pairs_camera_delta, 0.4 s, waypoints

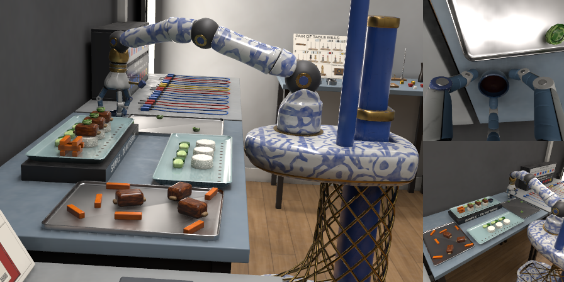R -340 -99 1999, -10 96 27, -63 15 -76, 63, tips 0 -40 147, 34 20 147, -34 20 146. Base. Camera 450, 5 -97 -26

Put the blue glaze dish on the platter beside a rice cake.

position x=+0 y=+0 z=+0 grip=-32 thumb thumb_x=+0 thumb_y=+16 thumb_z=-3 index index_x=-17 index_y=-9 index_z=-4 middle middle_x=+16 middle_y=-10 middle_z=-4 | base forward=+0 left=+0 turn_left=+0.0
